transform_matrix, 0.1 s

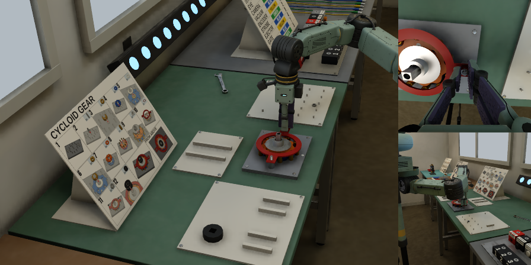R 589 -77 52, 0 0 -100, -21 -98 0, 12. Base. Camera 679 1383 912, 10 -85 -52, -99 -8 -6
matrix: 0.977 -0.213 -0.001 0.589 -0.213 -0.977 -0.001 -0.077 -0.001 0.001 -1.000 0.052; gripper: 0.012
base: 0.000 0.000 0.000

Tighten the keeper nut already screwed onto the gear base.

matrix: 0.795 -0.607 -0.001 0.589 -0.607 -0.795 0.000 -0.078 0.000 0.001 -1.000 0.053; gripper: 0.008
